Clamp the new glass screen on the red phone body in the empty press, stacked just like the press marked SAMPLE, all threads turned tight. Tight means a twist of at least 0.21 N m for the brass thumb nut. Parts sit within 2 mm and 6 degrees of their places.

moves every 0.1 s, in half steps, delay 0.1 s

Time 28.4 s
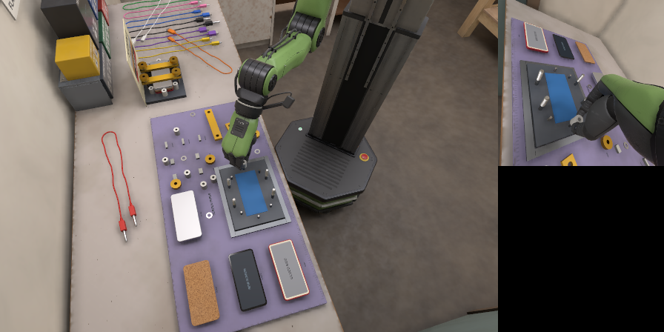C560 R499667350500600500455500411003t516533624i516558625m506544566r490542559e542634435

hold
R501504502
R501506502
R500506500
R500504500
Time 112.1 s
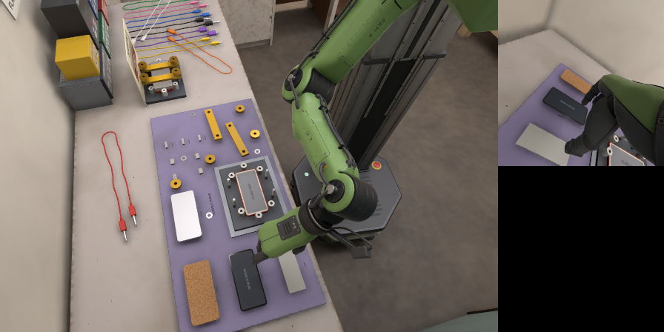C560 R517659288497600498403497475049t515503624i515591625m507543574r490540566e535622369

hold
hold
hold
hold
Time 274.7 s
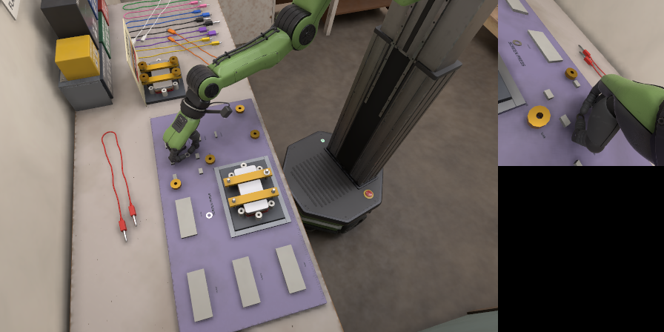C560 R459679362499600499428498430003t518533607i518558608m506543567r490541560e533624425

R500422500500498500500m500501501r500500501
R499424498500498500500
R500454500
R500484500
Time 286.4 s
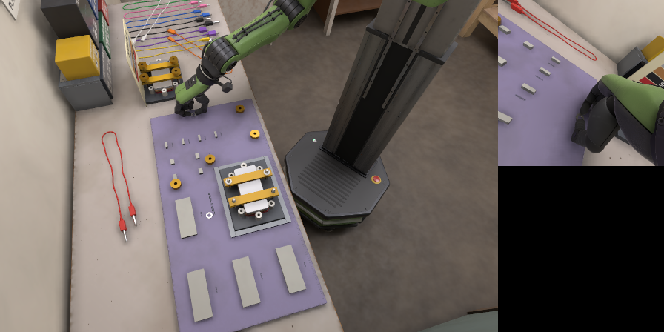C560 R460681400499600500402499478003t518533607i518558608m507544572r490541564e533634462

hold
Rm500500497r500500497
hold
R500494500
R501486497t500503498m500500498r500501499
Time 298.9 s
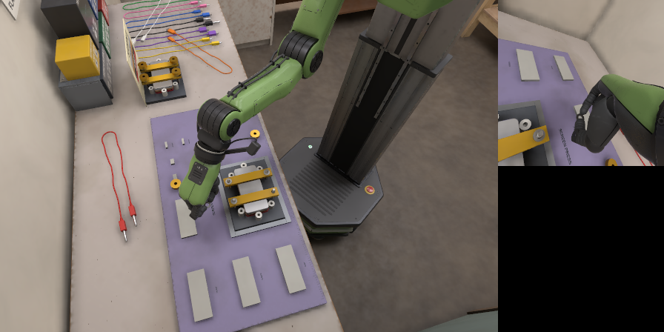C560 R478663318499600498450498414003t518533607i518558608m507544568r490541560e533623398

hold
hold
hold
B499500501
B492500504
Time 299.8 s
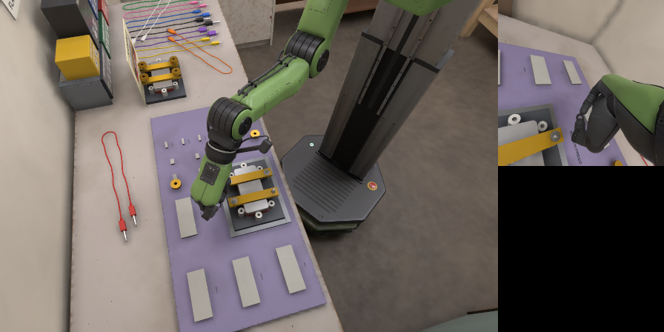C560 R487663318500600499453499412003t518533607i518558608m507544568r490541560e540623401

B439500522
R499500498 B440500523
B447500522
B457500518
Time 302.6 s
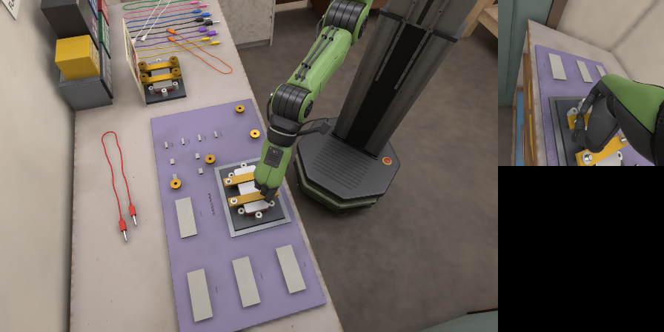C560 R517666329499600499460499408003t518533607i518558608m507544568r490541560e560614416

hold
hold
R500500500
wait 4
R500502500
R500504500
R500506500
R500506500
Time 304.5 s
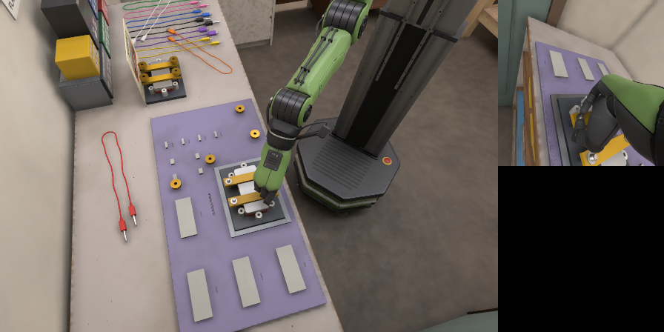C560 R517669329500600499459499409003t518533607i518558608m507544568r490541560e560614416

Rt499501499i501497498
Ri500499500
Rt500499500i500501500
Rt500497500i499502500
Rt501496501i500504500
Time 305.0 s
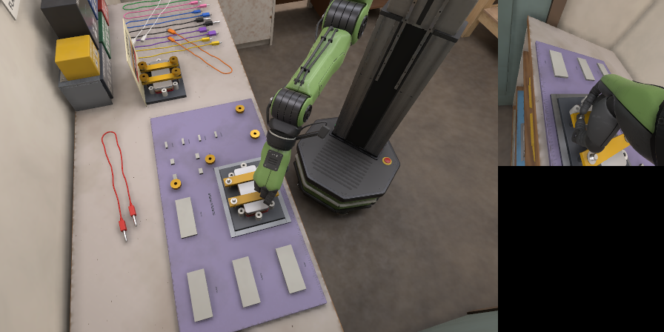C560 R517669329500600499460499409003t517533607i518559609m507544568r490541560e560614416

Rt500496500i499507499m500500502r500499502
Rm500500504r500499504
Rt500499499m500500505r500499505
Ri500501500
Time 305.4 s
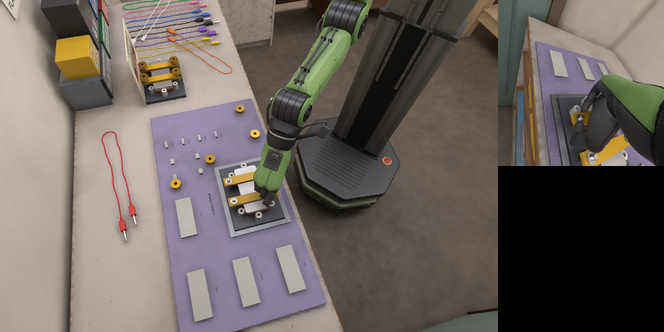C560 R517669329499600499460499409011t518528607i517565608m507544570r490540562e560614416

Rm499500502r500500502
Rm499500501
Rr500500501
Rm500500501
R500498500
R500492500
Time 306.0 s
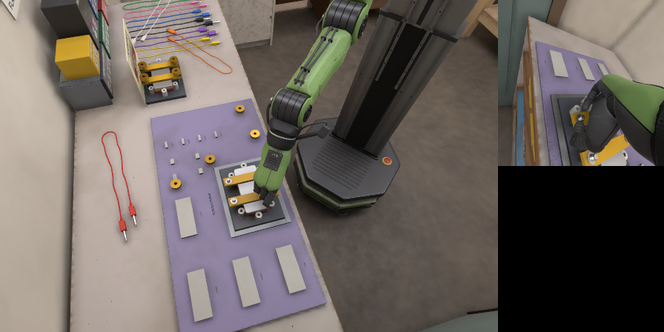C560 R517669329500600499460499409012t518528606i518566608m506544574r490540566e560614416

R500482500
R500468500
R500458500
R502470499
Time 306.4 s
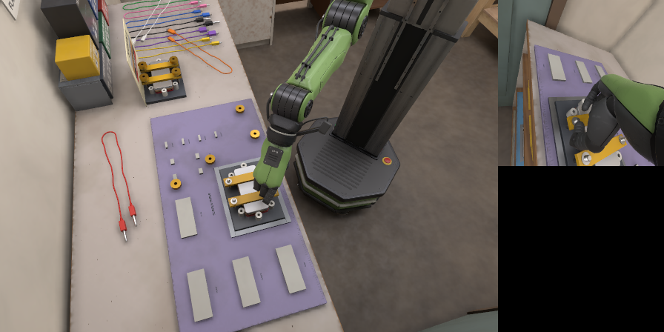C560 R517664329500600499460499408012t518528606i518566608m506544574r490540566e560614416

R503488501
hold
R500500500
hold
hold
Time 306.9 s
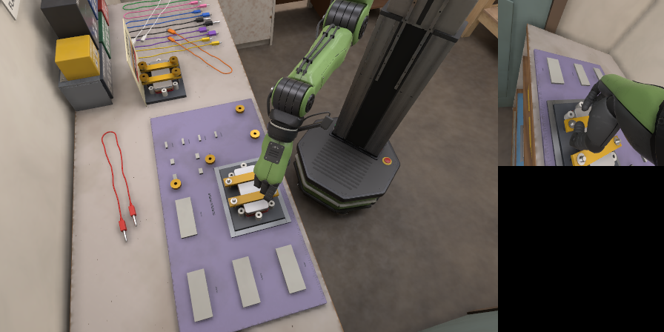C560 R517662329500600499460499408012t518528606i518566608m506544574r490540566e561614416

hold
R499500498
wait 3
Rt500500501i500501502m500500501
Rt500494509i499509511m500501512
Rt500480517i500522517m499513534
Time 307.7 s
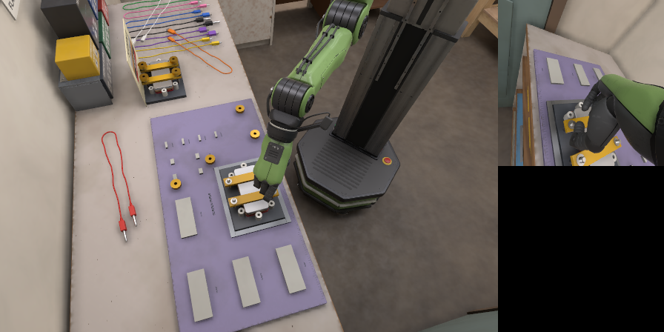C560 R517662329500600499460499408012t518528606i517566608m506544574r490540566e561614416

Rt499468516i503533513m499543547
Rt498468508i506528505m500557537
Rt498479500i505516500m501544516
Rt498490498i504506499m501525502
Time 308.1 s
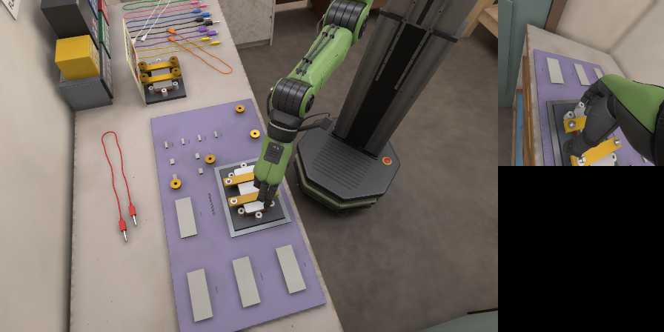C560 R517662329500600499460499408077t517497625i520600625m505580623r490540566e561614416

Rm501511500
hold
R500500500m500502500
R499500506t500508501i500492500m500491499
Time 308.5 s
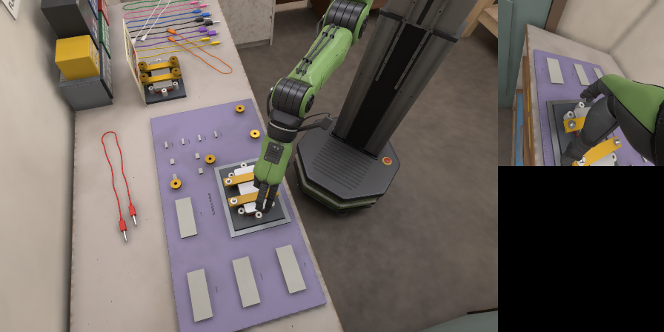C560 R517662329500600499460499408096t515488623i523604625m506606626r490540566e561614416

R498500511t500512501i500488500m500488499
R495498525500504500500t500513501i500488500m500489500
R493498539500508500500t500513500i500489500m500487500
R487498560500510500500t500513500i500487500m500488500
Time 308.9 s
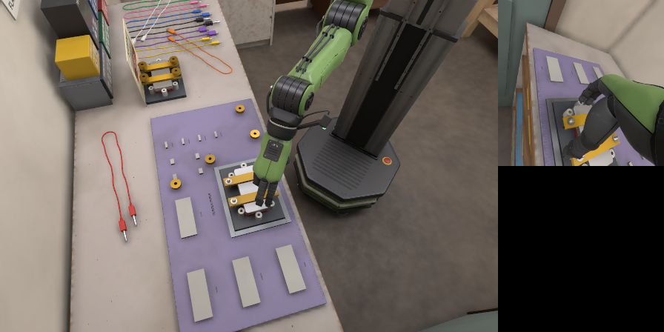C560 R517662331500600499459499409080t515499624i523593625m506595625r490540566e561616418

R484500579500514500500t500513500i500488500m500488500
R479500594502520499500t500512500i500488500m500488500
R480500601502522499500t500511500i500495500m500489500
R478504602502524499500t500502500i500495500m500495500
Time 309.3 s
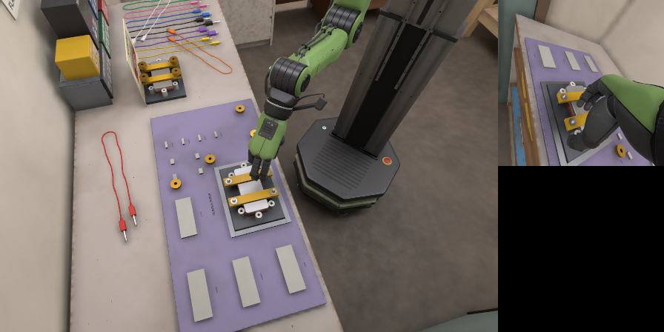C560 R514661346500600499450499414050t515514624i523578625m506580625r490540566e563626429

R478512602502524499500t500502500i500497500m500496500
R478522600502524499500t500499500i500499500m500499500
R479532594502524499500t500505499i500498499m500497499r500500498
R482534580502520499500t500503500i500499500m500499500r499500500
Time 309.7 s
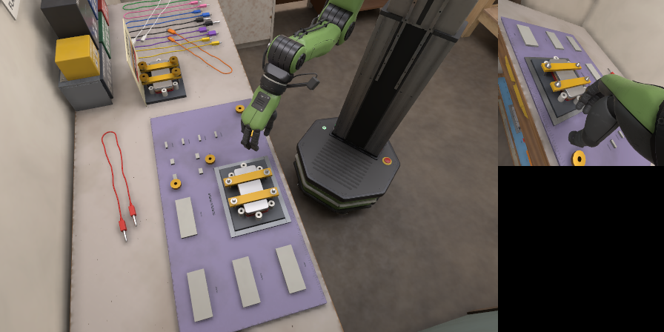C560 R510663367500600499436499423040t515518624i523573625m506573625r490540566e564634446

R485528563503516501500i500498500m500499500r499500500
R491520540501510502500t500504500i500498500m500498500r500501498
R495510518t500500501i501500500m500500501r501500500
R498502504500502500500t500499500i500501500m500501500
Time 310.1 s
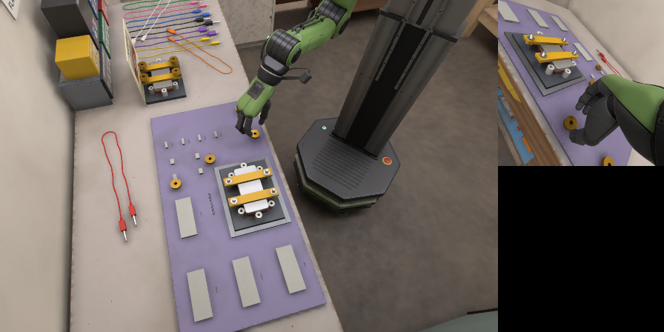C560 R507669381500600500427500431034t515522624i523571625m506572625r489540565e564638458

Rt500498500
R500500500r500500501
hold
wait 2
R504512492500496500500
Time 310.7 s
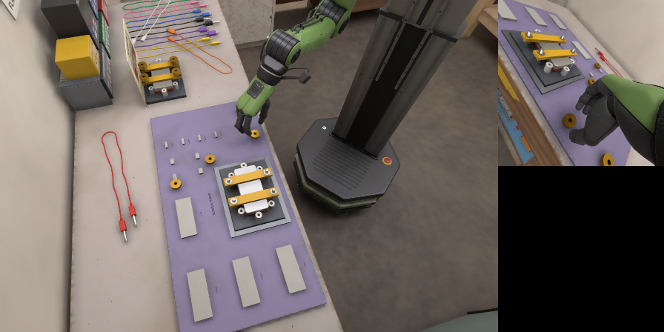C560 R506670381500600500427500432036t515521624i523572625m506573625r490540566e564638458

R505524487500494500500
R505530489
R502526496500498500500
R502518499
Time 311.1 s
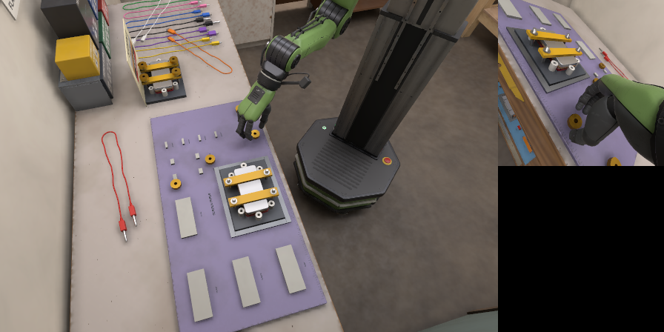C560 R507673380500600500428500430036t515521624i523572625m506573625r490540566e565638457

R500506500
hold
Rt500504500i500497500m500496500
Rt500505500i500496500
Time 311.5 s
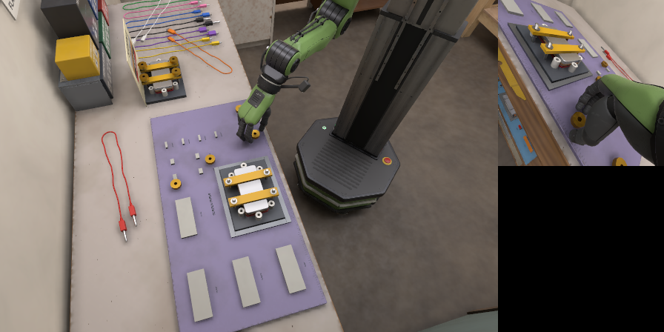C560 R507676380500600500429500430036t515521624i523572625m506573625r490540566e565638457

Rt500505500i500496500m500496500
Rt500504500i500496500m500496500
Rt500504500i500496500m500496500
Rt500504500i500496500m500496500
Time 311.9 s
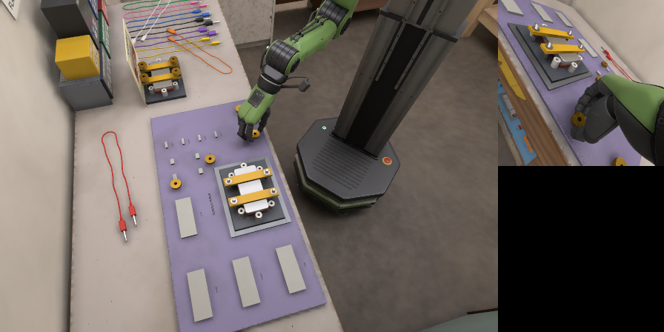C560 R507676380500600500429500430025t515527624i523567625m506567625r490540566e565638457

Rt500504500i500496500m500496500
Rt500502500i500499500m500499500
Rt500506498i500498499m500498499r500500499
Rt501510497i499496499m500496498r500500497
hold
Rt501510498i499494499m500495499r500500497
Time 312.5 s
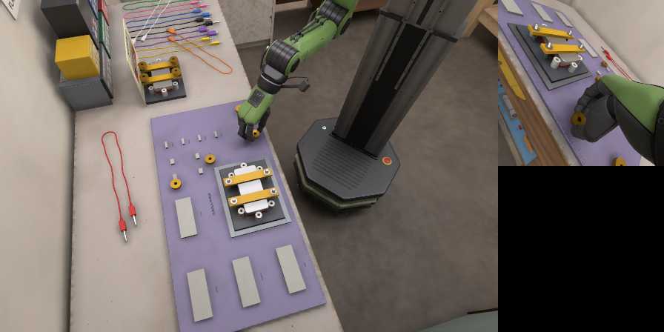C560 R507676380500600500429500430021t515529624i524566625m506565625r490540565e565638457

Rr500500497
hold
Rm500495498r500500497
hold
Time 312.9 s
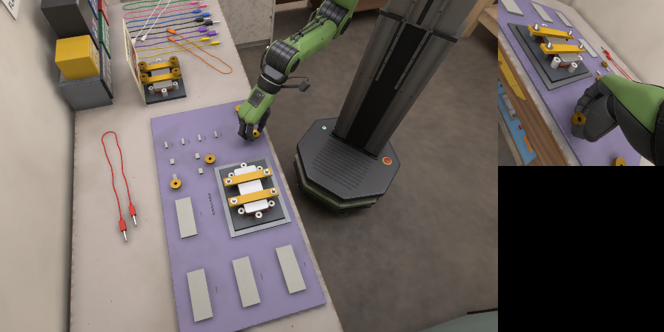C560 R507676380500600500429500430020t515529624i524565626m506565625r490540561e565638457

R500492500r500501497
R501484497
R503470483500496500500
R508462466500492500500m500496498r499501498
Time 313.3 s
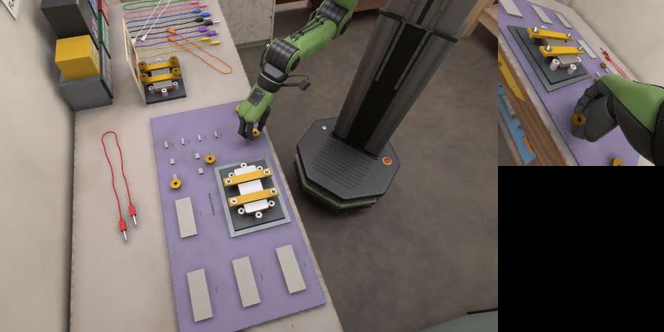C560 R507674379500600500429500430020t515529625i524565626m506564625r490541558e565638457

R513452440500486500500
R516450421500480500500
R519452407500476500500
R520458402500476500500
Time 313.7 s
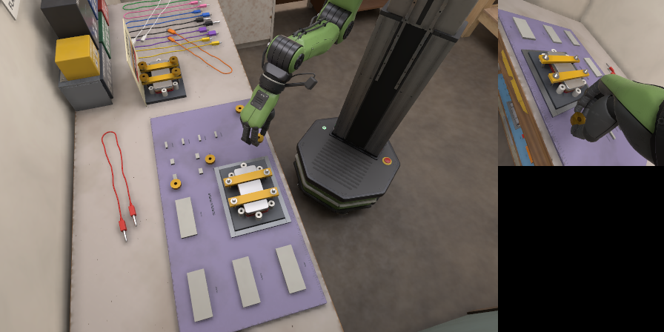C560 R510664366500600500437500422020t515529624i524565626m506564625r489542556e564635447

R520466402500476500500
R519478407500478500500
R516496431500484500500
R511508456
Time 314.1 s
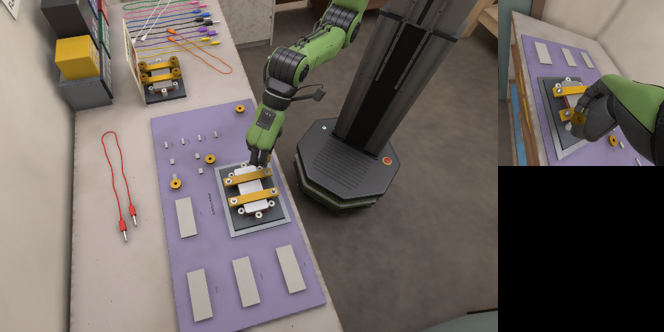C560 R513658347500600501451501413020t515529624i524565626m506564625r489542556e562626430

R506510481498496501500
hold
hold
hold
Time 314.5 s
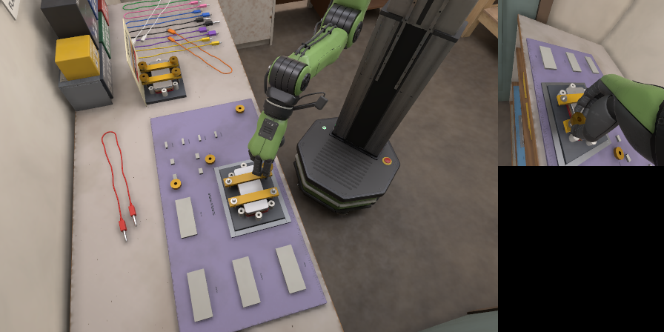C560 R514660343500600500453500412020t515529624i524565626m506564625r489542556e562623426

hold
R501504497
R501506497
hold
R500504500
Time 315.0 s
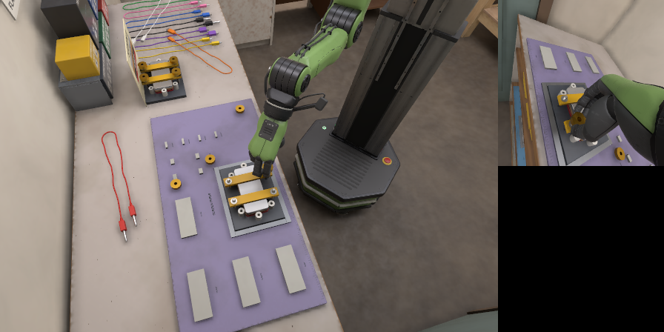C560 R514661343500600500453500412020t515529624i524565626m506564625r489542556e562623426

hold
R501506502
R500506500
R500506500
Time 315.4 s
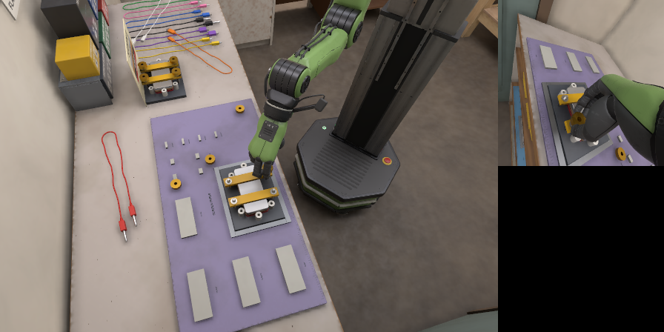C560 R514661343500600500453500412020t515529624i524565626m506564625r489542556e563623426

R500506500
R500506500
hold
hold
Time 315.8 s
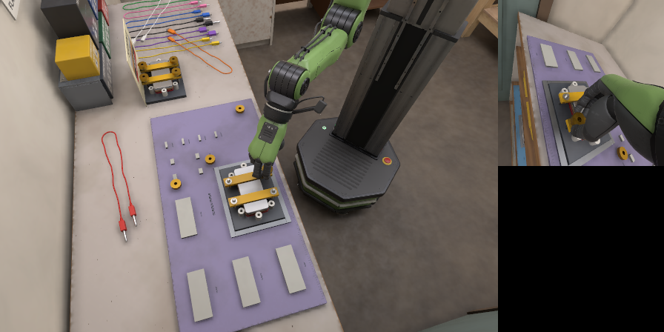C560 R514663343500600500453500412020t515529625i524564626m506564625r489542556e563624426

Rt501508498i500497499m500497499r500501500
Rt500503500i500499500m500499500
Rt500499500i500501500m500501500r500499500
Rt500498500i500502500m500502500r500499500
Rt500497500i500504500m500504500
Rt500496500i500505500m500505500
Rt500495500i500505500r500499504
Rr500499505
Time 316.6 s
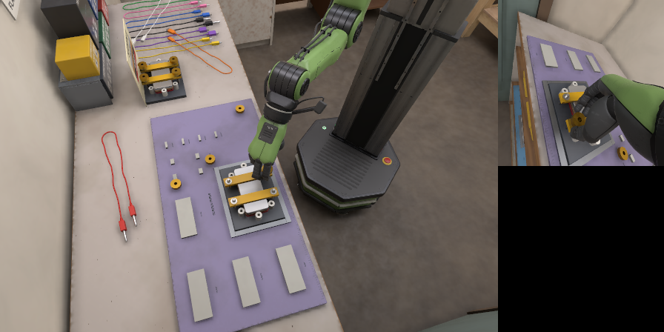C560 R514663343500600500453500412028t515525625i524569626m506569625r489542556e563624426

Rm500501500r501499505
Rr501499506
hold
Rr500500504
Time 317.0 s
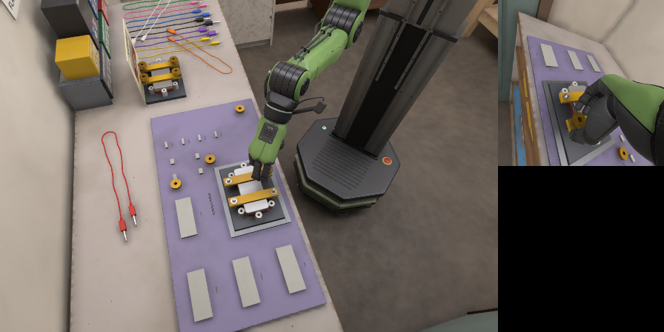C560 R514663343500600500453500412034t515522625i524572626m506571625r490540562e563624426

hold
hold
R500494500t500501500
R500484500
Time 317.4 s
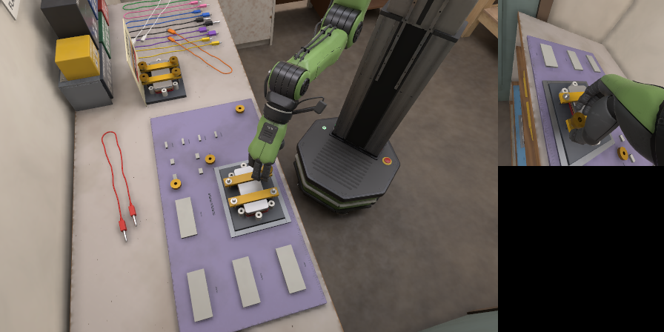C560 R514663343500600500453500412034t515522625i524572626m506571625r490540566e563624426

R500472500
R500466500
R502474499
hold
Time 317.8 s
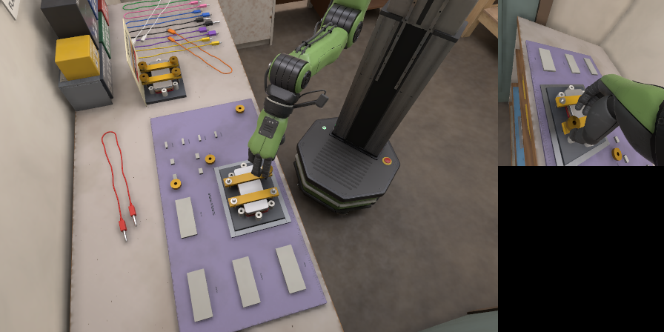C560 R514657343500600500453500412034t515523625i524572626m506571625r490540566e562623426

hold
R500500500
B500500499
B504500489
B509500471
R496500501 B514499454
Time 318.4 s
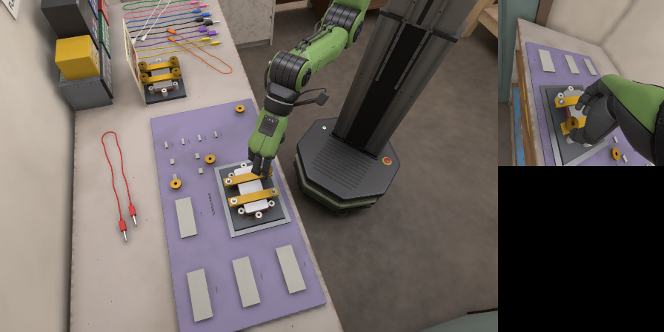C560 R513657343500600500453500412034t515523625i524572626m506571625r490540566e562623426

B516499447
B515499452
R503500501 B511500467
B505500485
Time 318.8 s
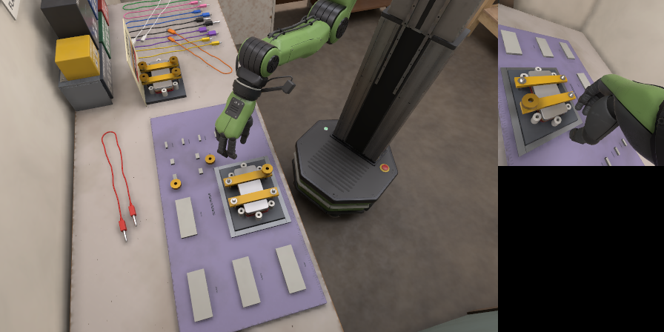C560 R493657356500600500441500419034t515523625i524572626m506571625r490540566e553623431

R506498498500500500500
hold
hold
hold
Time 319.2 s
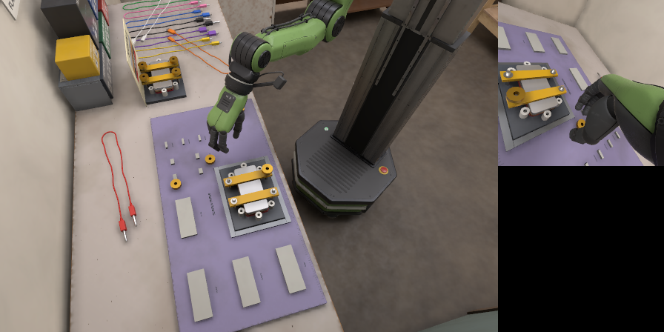C560 R491657359500600500439500421034t515523625i524572626m506571625r490540566e552623432

R493504500500502500500t500499500m500501500
R488508501500504500500i500501500
R477514501500506500500m500501500
R465524502500508500500
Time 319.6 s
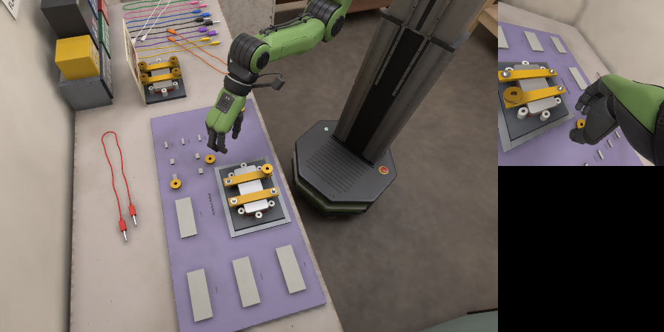C560 R489657359500600500438500422034t515522625i524572626m506572625r490540566e551622432

R452538504500510500500
R446546503500512500500
R452546504500510500500
R463536503498508501500
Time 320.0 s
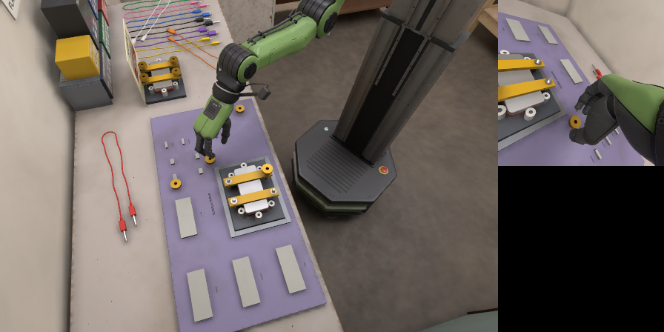C560 R480665360500600500432500426035t515522625i524573626m506572625r490540566e545619432

R481520504
R492506503500502500500
hold
hold
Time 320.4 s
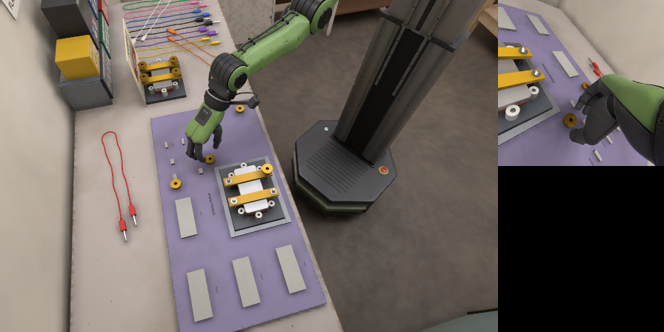C560 R476670360500600500430500429035t515522625i524573626m506572625r490540566e542615431

hold
R503508493500498500500
R505514487
R505522487500498500500
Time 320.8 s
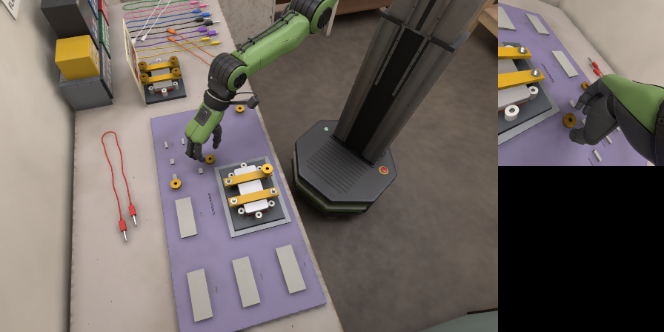C560 R476670360500600500430500429035t515522625i524573626m506572625r490540566e541615431

R503524493
R501522497
R500516500
R500510500
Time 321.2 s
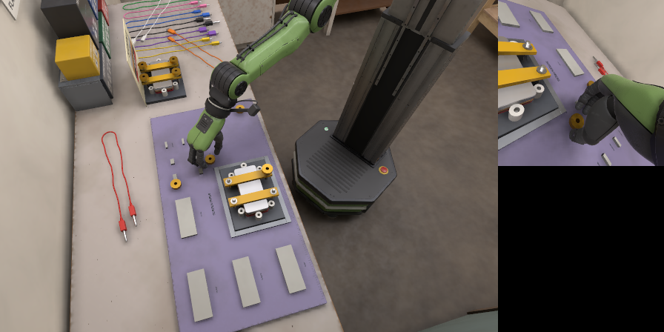C560 R476675358500600500431500428035t515522625i524573626m506572625r490540566e541613429

hold
hold
hold
Rt500507500i500494500m500495500
hold
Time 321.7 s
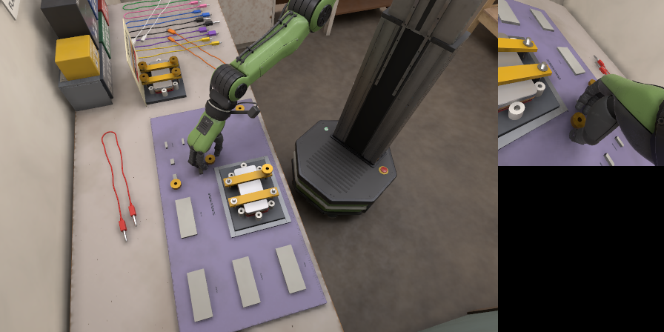C560 R476676358500600500431500428035t515522625i524573626m506572625r490540566e540612429

Ri500494500
Rt500506500i500494500m500495500
Rt500505500i500494500m500495500
Rt500500499i500499499m500495500
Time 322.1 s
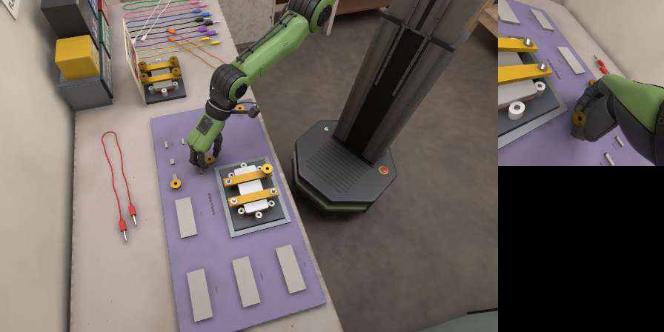C560 R476676358500600500431500428023t515528625i524566626m506567625r490540566e540612429

Rt501506498i499497499m500499499
Rt501511497i499496499m500498499r500500498
Rt501512497m500498498r500500497
Ri499495499
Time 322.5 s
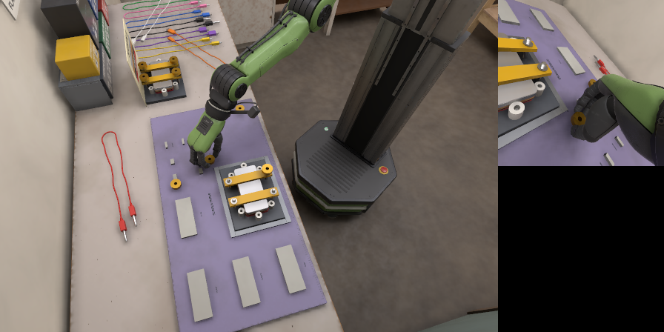C560 R476676358500600500431500428021t515529625i524565626m506565625r490540566e540612429

Ri499494498m500496498r500500497
Rt501509498r500500497
hold
Rr500500497
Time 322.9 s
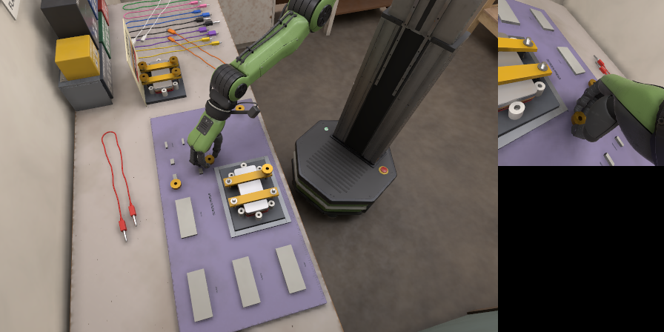C560 R476676358500600500431500428020t515530624i524565626m506566625r490540562e540612429

Rt501510498
R500496500r500501497
R500488500t501511497
R505476494500498500500
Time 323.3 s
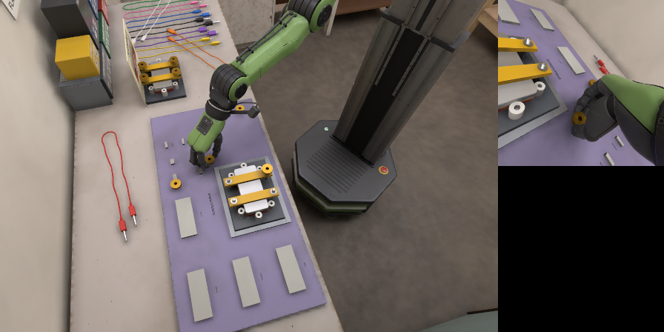C560 R476676358500600500431500428020t515530625i524565625m506566625r490541558e540612429

R515462483500494500500r500501499
R526452463500488500500
R538444442500482500500
R548444428500478500500t502510497r499501499
